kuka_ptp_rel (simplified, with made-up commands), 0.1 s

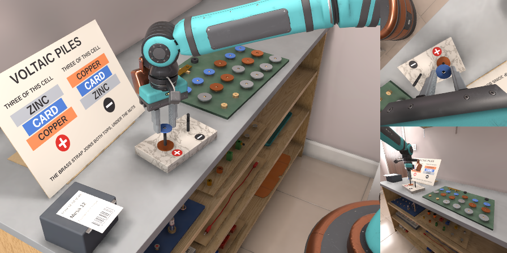R joints -43 9 98 0 73 51, 553 461 96, 0 0 -100, 14 99 0, 34. Camera -182 1039 775, 60 -54 -59, -67 -75 1

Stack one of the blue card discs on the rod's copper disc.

PTP_REL {A1 -0.01, A2 0.26, A3 0.89, A4 0.00, A5 -1.14, A6 0.01}
GRIP(24.4)
